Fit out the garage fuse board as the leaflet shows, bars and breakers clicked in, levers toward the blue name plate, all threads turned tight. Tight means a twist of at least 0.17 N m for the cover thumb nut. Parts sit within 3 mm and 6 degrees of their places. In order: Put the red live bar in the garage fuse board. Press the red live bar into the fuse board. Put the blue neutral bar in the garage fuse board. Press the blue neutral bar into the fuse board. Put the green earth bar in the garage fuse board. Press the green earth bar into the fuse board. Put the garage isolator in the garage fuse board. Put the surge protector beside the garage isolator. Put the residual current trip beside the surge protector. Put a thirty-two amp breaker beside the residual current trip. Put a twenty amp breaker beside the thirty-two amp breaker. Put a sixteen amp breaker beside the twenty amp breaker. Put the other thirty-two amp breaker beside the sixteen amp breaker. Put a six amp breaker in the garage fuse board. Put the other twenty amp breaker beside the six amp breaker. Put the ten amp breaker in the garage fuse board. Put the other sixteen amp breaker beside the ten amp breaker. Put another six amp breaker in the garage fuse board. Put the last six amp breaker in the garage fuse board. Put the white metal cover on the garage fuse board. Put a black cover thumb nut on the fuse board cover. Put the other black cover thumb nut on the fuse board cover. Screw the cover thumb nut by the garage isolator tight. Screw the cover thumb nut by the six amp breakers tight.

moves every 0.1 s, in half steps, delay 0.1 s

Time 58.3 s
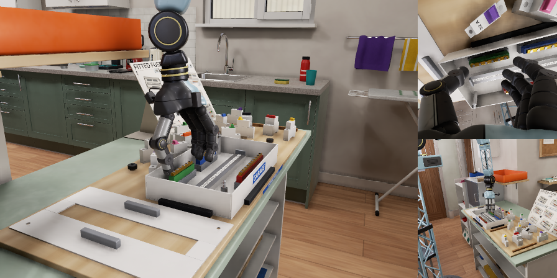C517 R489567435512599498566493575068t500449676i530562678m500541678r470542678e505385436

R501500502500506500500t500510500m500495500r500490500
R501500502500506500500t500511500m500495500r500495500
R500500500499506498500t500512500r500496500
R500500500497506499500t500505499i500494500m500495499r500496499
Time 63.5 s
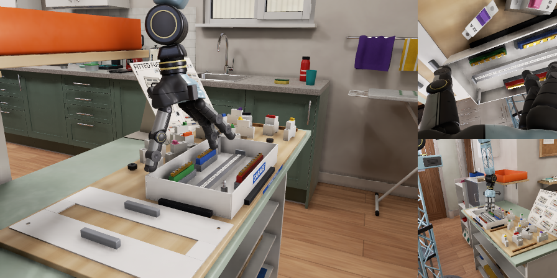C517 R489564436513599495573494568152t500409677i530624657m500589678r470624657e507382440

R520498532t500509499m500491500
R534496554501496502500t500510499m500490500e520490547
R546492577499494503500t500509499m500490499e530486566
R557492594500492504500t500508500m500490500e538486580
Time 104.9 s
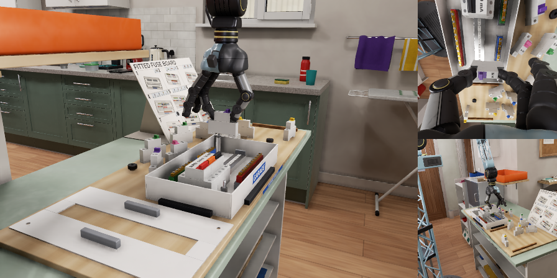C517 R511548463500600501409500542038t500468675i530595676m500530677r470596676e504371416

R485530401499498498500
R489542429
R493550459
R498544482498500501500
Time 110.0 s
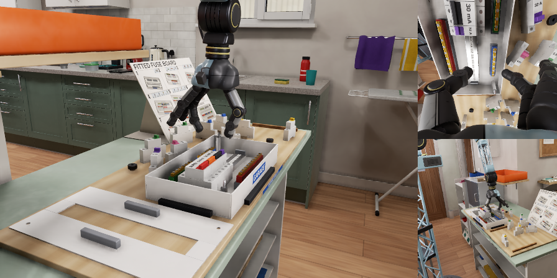C517 R505556471497600502411496546066t500454676i530615665m500544678r470618662e504379428

R489496622501506502500
R489496622501506502500i500505495
R491498621502506503500i500502498
R491496621r500501499
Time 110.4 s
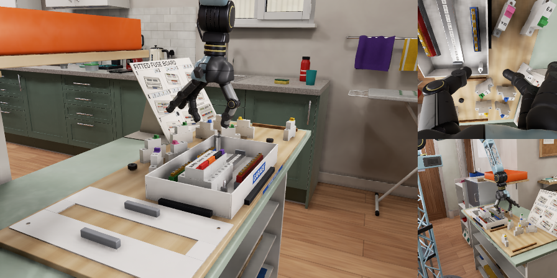C517 R503556496496600503413495549069t500453676i530623658m500545678r470624658e506384440

R490496620502504503500
R489496618504506502500
R490500608505506504500
R491504595503504505500e516534549
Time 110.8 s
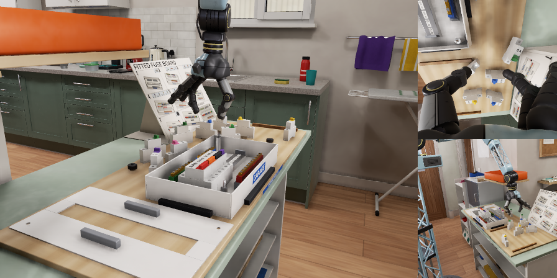C517 R501555519494600504415493552069t500453676i530624657m500545678r470624657e508392449

R495512576502504503500e517532546
R497522556
R497526533
R497522514
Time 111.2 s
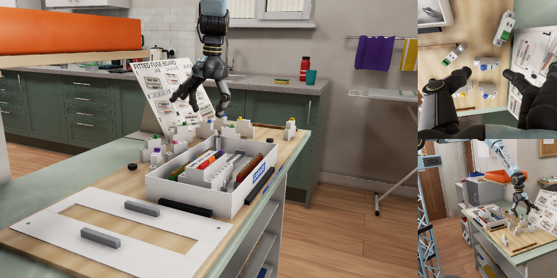C517 R500559532493600504416492554069t500453676i530624657m500545678r470624657e511400456

R499514503
hold
hold
hold
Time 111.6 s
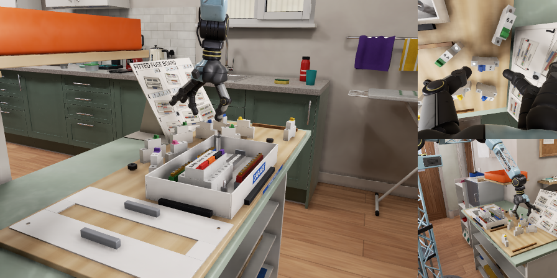C517 R500561532493600505416491554069t500453676i530624657m500545678r470624657e511401457

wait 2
R500508500t500504500m500497500
R500520500t500507500m500493500
R502532499t500510500m500490500
R502536499501502502500t500511500m500489500
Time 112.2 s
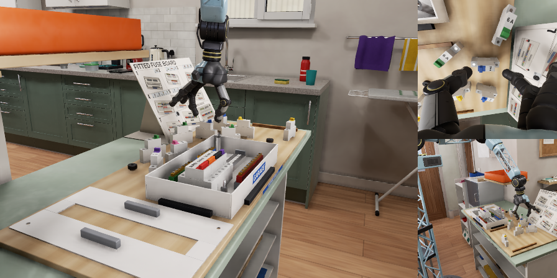C517 R500563532493600505416491554061t500457676i530624657m500541678r470624657e511404457

R502530499t500504500m500498500
R500520500t500508498i500498502m500489498r500498502
Rt500502500i500501500m500499500r500501500
Rt500505500m500496501
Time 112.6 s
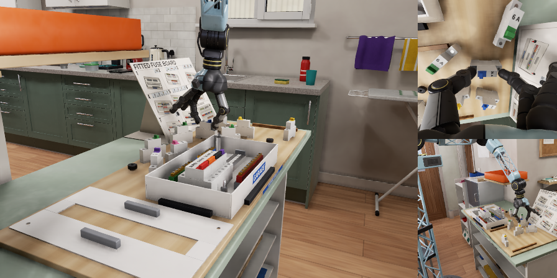C517 R500569532492600505417491554043t500465675i530624658m500531677r470624658e512408458

R500500500t500507499i500499501m500490498r500499501
Rt500518495i500495504m500473491r500495504
Rt500527489i500492506m500459481r500493506
Rt500526490i500492506m500462483r500491507
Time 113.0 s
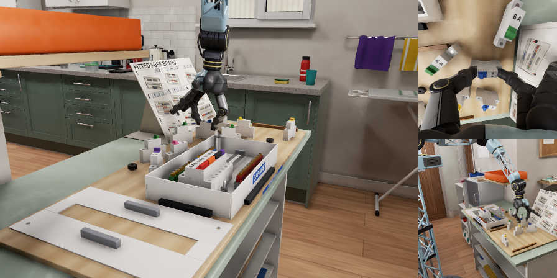C517 R500569532492600505417491554039t500467676i530621660m500530677r470620661e512408458

Rt500525491i500492506m500463484r500493505
Rt500524492i500492505m500464485r500495504
Rt500523492i500492505m500465486r500498501
R500494500t500523493i500492505
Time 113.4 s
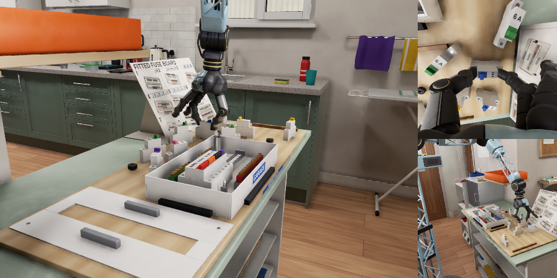C517 R500569532492600506417491554038t500468675i530610668m500530677r470608670e512408458

R500482500i500492505m500466487r500499500
R501462497t500522493i500492505r500496503
R502440492i500491504m500467487r500494503
R502422480500498500500m500468488r500496502e497424483
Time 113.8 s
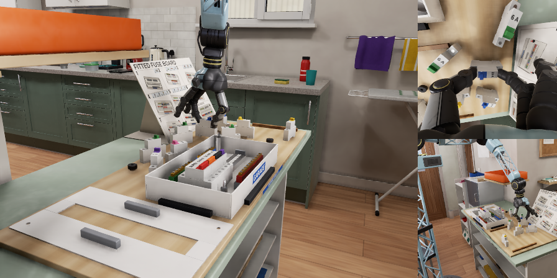C517 R500564532492600506417490554038t500468675i530601673m500530677r470606671e511402457

R506414464t500521493i500495502r500499500
R508422441499496498500r500497501
R509440416499496498500
R511464397499494498500m500469488r500495502
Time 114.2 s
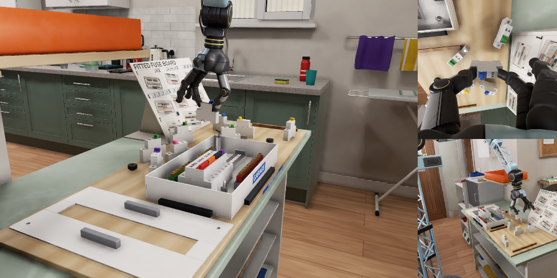C517 R501549523492599506416490553039t500468675i530595676m500530677r470601674e510384450

R513484386499494498500r500495502
R516496382499494498500e496450455
R514502378499494498500
R514502378499494498500
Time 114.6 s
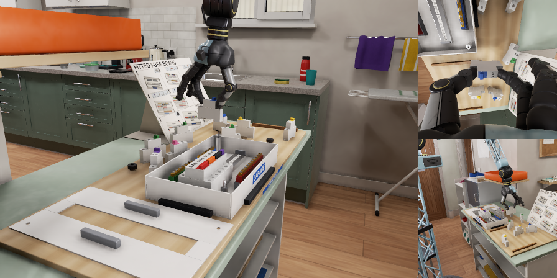C517 R504545501492599506414490549039t500468675i530595676m500530677r470596676e509373441

R514504378499494498500
R516502379499494498500
R515502377497494499500e481492413
R515506380497494499500
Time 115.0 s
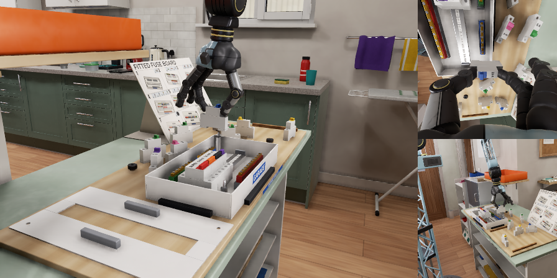C517 R507546476492600505412490546039t500468675i530595676m500530677r470596676e507369427

R514514383499494498500
R514524397
R511534415500496500500e481542408
R508544441500496500500
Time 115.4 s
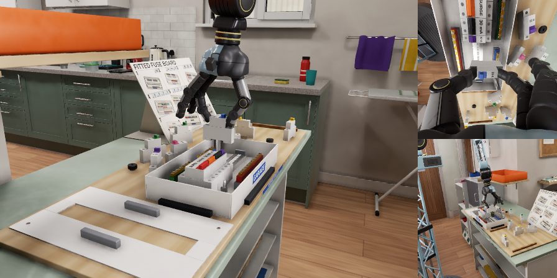C517 R509549454492600505410491543039t500468675i530595676m500530677r470595676e503374407

R505548466
R502542485
R501530497
R500516500
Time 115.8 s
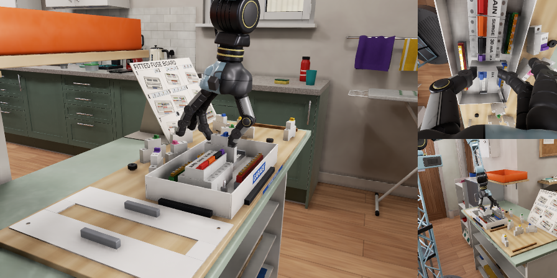C517 R510558448492600505409491541039t500468675i530595676m500530677r470595676e500383401

hold
hold
hold
hold
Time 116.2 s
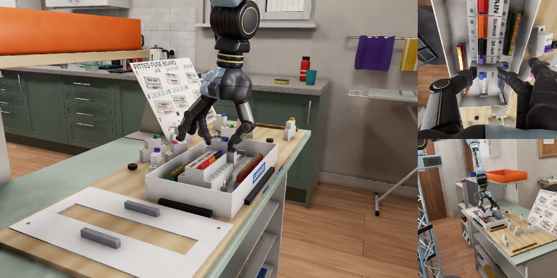C517 R510560448492600505409491541039t500468675i530595676m500530677r470595676e500384401

hold
hold
hold
R504506491500500504500
R504514483503500508500
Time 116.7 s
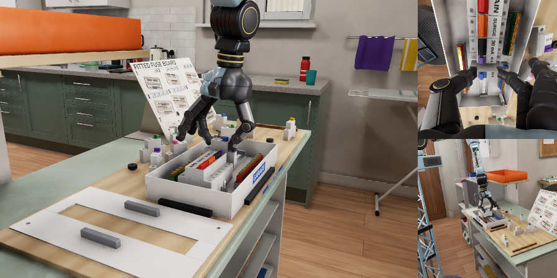C517 R510560448491599505410490541039t500468675i530595676m500530677r470595676e500385400

R507518481504500510500
R505516490504500510500
R506516499503500508500
R500516500
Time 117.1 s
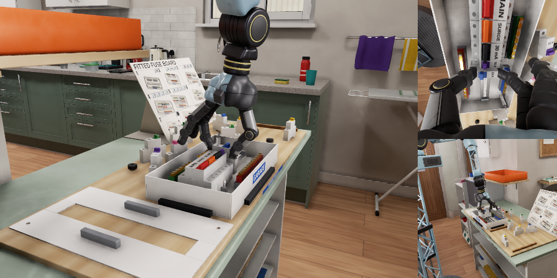C517 R511563446485599507410484541039t500468675i530595676m500530677r470595676e499393391

R496512500500500500500
R492504503498500497500e500496514
R490502504496500490500
R489504505494500487500
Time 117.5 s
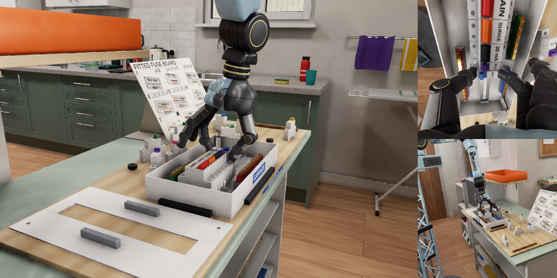C517 R510565446488599506410486541039t500468675i530595676m500530677r470595676e499393393

R493510504
R497516502
R497522499
R497526499t500522493m500467488r500499501
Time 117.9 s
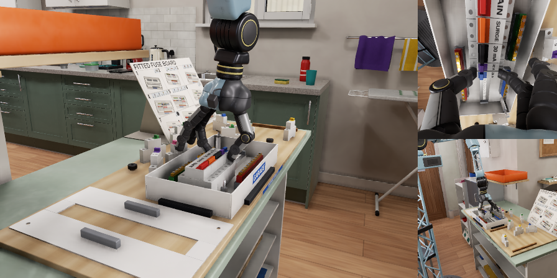C517 R510566446492600504409491541038t500469675i530595676m500530677r470595676e499391400

R497524499500500500500t500523493m500464486
Rt500526491m500459483
R497514499t500528490m500457481
R498502501
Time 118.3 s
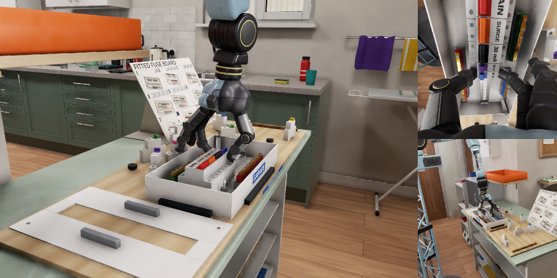C517 R509566446493600504409492541038t500469674i530595676m500530677r470595677e499390402

R500496500
R500490500
Rt500528490m500459482
hold
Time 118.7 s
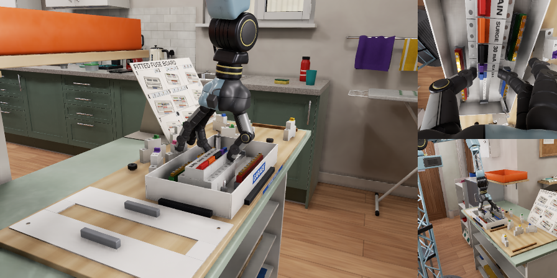C517 R509566446492600504409491541038t500468675i530595676m500529677r470595677e499390401

Rt500527490m500461483
Rt500526491m500462484
Rt500525491m500463485
Rt500513496m500481494
R500496500t500501500m500499500
R500490500t500499500m500501500
R503480501
R508468509500496500500t500500499m500500499e504474500
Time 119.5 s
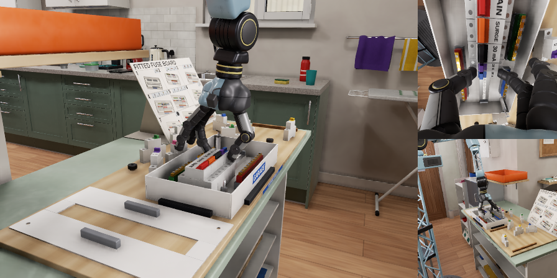C517 R509564446492600504409491541043t500465676i530595676m500531678r470595677e499388401

R519462526501488497500t500500499m500501499e505472504
R532464548501478497500t500495500i500509496m500506500r500509496e502480515
R549474571501470497500t500491501i500519490m500509501r500517491e500506531
R563488590502462496500t500488501i500520488m500512501r500517490e496528535
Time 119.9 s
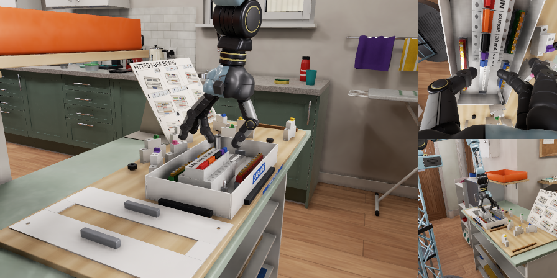C517 R514557453492600504405491531047t500464675i530600674m500534677r470600675e500385403

R571496602502458496500i500516489m500510501r500514491e494544539
R570498605502454496500t500494500i500512491m500506500r500512491e496552550
R572498608501454494500i500509493r500510492e498556558
R572498608501454494500t500498500r500508493e501556563
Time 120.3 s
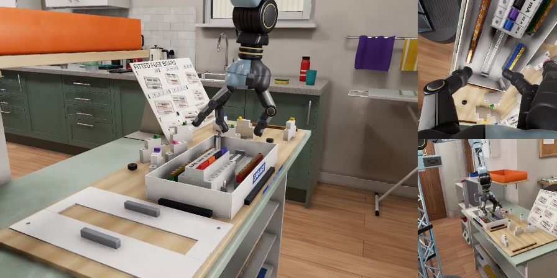C517 R527556473494600503400494501068t500454676i530621660m500545678r470618663e499394413

R571498606501456497500i500502498e503560562
R573498605501456497500e506556567
R571498606501454497500e511558574
R572498608501454497500
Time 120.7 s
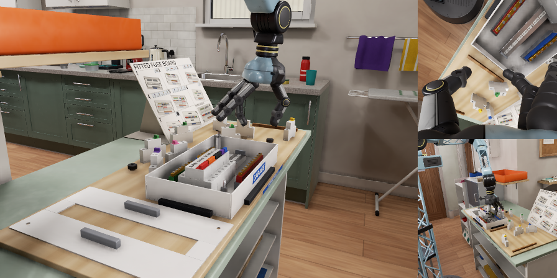C517 R542555494496600501405496470069t500453676i530624658m500545678r470624657e500406427

R571500606501454497500
R573498605502456496500
R572496604502456496500
R570498600501458497500e532548577
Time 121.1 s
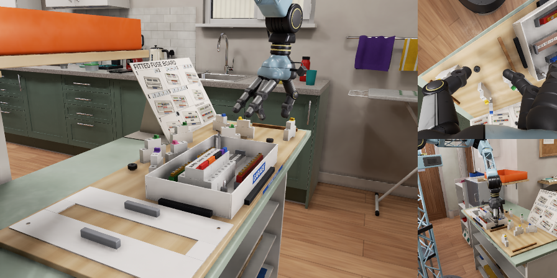C517 R556555515498600500419498441069t500453676i530624657m500545678r470625657e506415443

R563498593501460497500e533544571
R555502581501464497500e531540561
R548504569502470499500e530536552
R539514556502478499500e528534544
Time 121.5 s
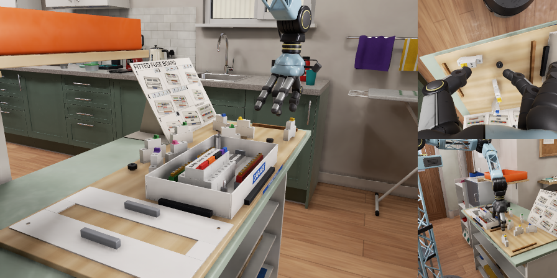C517 R569555533500600499439499421069t500453676i530624657m500545678r470625657e512424457

R528522541502484499500
R516526525502490499500
R506522510
R503516501
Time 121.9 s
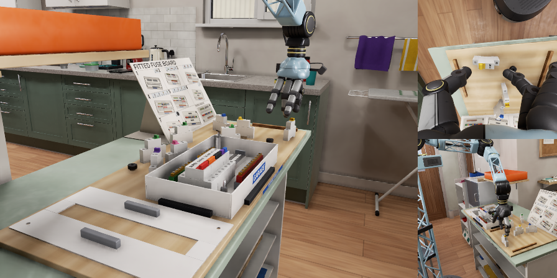C517 R574560541500600499447499415069t500453676i530624657m500545678r470625657e516429462

R499508498501500502500
hold
hold
hold
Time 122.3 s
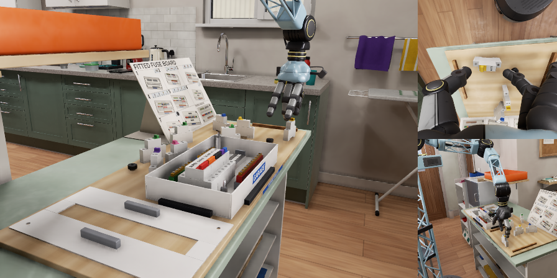C517 R574561541500600500447499415069t500453676i530624657m500545678r470625657e516430462

hold
R500508500t500504500m500496500
R500518500t500507500m500493500
R500530500500498500500t500510500m500490500
R498536501t500511500m500489500
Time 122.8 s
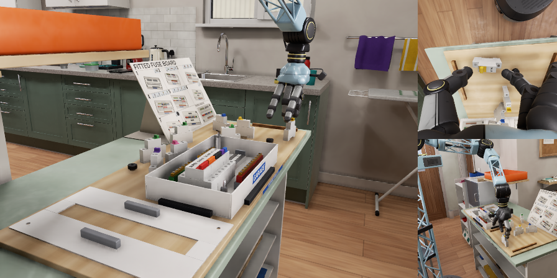C517 R573564541499600500448499415058t500458676i530624657m500539678r470625657e517432463

R500532500t500507500m500494500
R500520500t500508498i500498502m500489497r500498502
R500508500t500501500i500501500m500499500r500500499
Rt500503500r500500499
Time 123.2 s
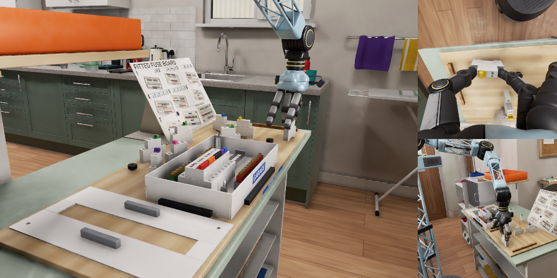C517 R573569541500600499448499415042t500466675i530624658m500531677r470623658e518435463

Rt500509498i500499501m500486497r500498501
Rt500520494i500495504m500468489r500496504
Rt500529489i500491507m500457480r500494505
Rt500527490i500492506m500460482r500492506
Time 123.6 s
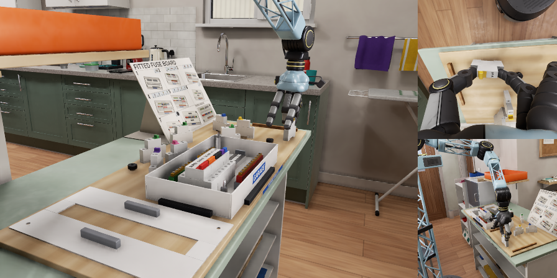C517 R573569541500600500448499415038t500468675i530619662m500529677r470620661e518435463

Rt500527491i500492506m500461483r500492506
Rt500525492i500492505m500463485r500492505
Rt500524492i500492505m500464485r500492505
R500492500t500522493i500492505m500466487r500492505
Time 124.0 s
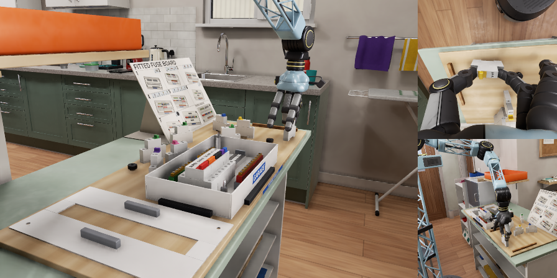C517 R573569541499600500448499415038t500468675i530609669m500530677r470610667e518435463

R500482500i500492505m500467487r500493504
R499460498t500521493i500492505r500493504
R497436495500502500500i500492504m500468488r500493504e484462486
R492418486500506500500
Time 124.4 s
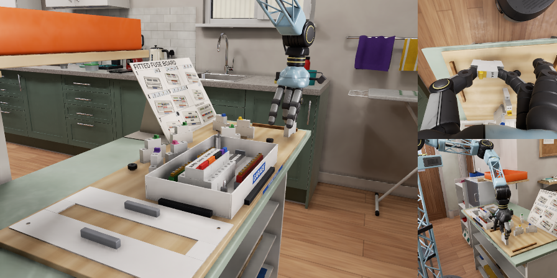C517 R573562541499600500448499415038t500468675i530600674m500530678r470601672e516430462

R483412473497512499500t500521494i500496502r500494503
R471424457497520499500
R457444439499530498500
R445472419500538500500t500520494i500498500m500469489r500498501e460454421
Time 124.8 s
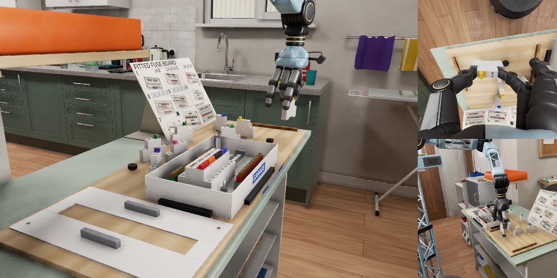C517 R568547533499600500437499422038t500468675i530596676m500530678r470596675e510417454

R434492405500544500500m500470489e463464415
R429506398498546501500t500519494m500471489e464464409
R427508397500548500500e470462410
R428510396497548499500e473462408
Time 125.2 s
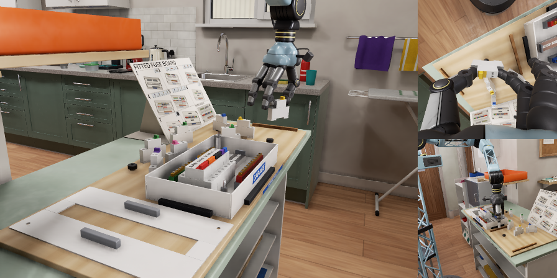C517 R554547514499600501416499446039t500468675i530594676m500530678r470595676e503409435

R427510395497548499500e479460414
R427510395500548500500t500518495m500472490
R428510396500548500500
R428510396500548500500
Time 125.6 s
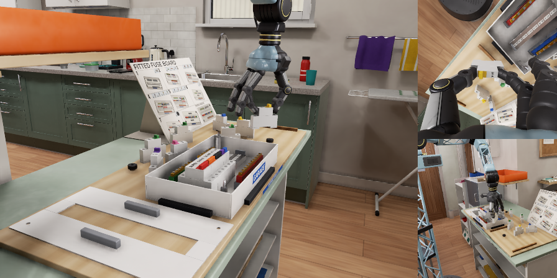C517 R540549492499600501403499478039t500468675i530594676m500530678r470595676e499401418

R428510396500548500500e496458422
R427508397500546500500e499456423
R430508400498544501500e502460431
R435504406498542501500e505458447
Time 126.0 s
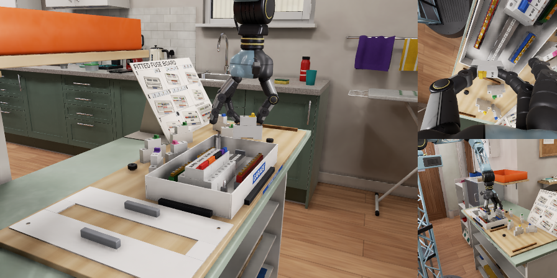C517 R525551472500600501401499511039t500468675i530594676m500530678r470595676e499392403

R444506417498540501500
R450510427499534498500
R457514439500528500500
R467522455500520500500m500473491
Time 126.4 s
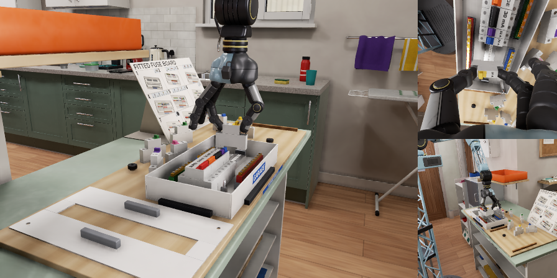C517 R515553457500600501406500535039t500468675i530594676m500530678r470595676e500386395

R479528471498514501500
R488530484e496524498
R496526493498502501500e496526498
R501516497
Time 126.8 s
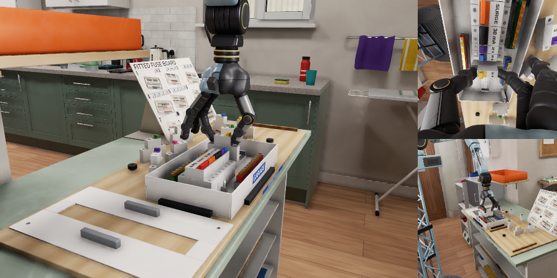C517 R512559453500600501409500541039t500468675i530594676m500530678r470595676e499390394

R500506500t500516495m500474491
hold
hold
hold
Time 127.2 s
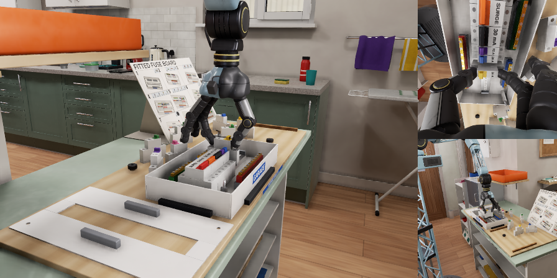C517 R512560453500600500409500541039t500468675i530594676m500530678r470595676e499391395

R500498500502502499500
hold
hold
hold
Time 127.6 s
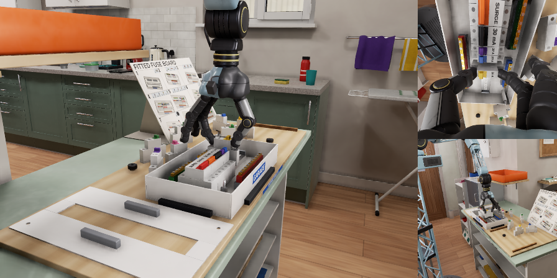C517 R512560453500600501409500542039t500468675i530594676m500530678r470595676e499391394

R503506489501500506500
R506510482504500510500
R508516483505502511500
R508516490504502510500
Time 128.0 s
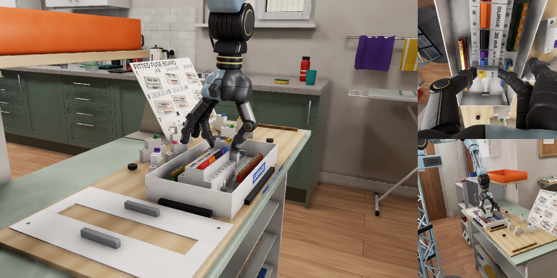C517 R512562450495600503409495542039t500468675i530594676m500530678r470595676e499394390

R505516497503500508500
R500514500
R497510502500500500500
R492506503498500497500
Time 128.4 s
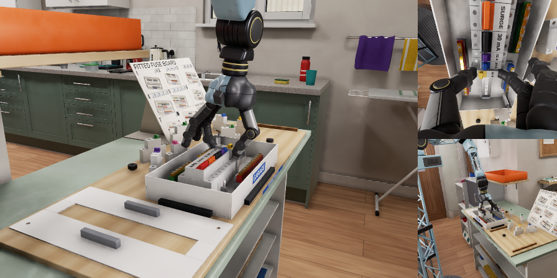C517 R513565450492600504410491542039t500468675i530594676m500530678r470595676e499398387

R490504504496500490500
R489504505494500487500
R493508504
R498516501498500497500
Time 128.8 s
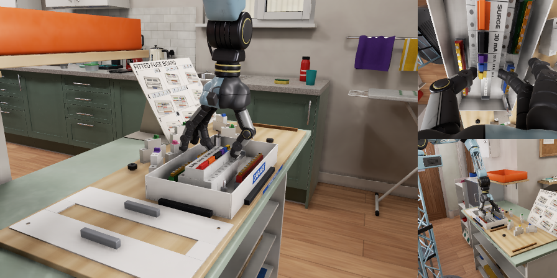C517 R511566451499600501409498542039t500468675i530594676m500530678r470595676e499395395

R500520500
R499524498t500518495m500471490
R500524500t500521494m500468488
R500520500t500524493m500464486
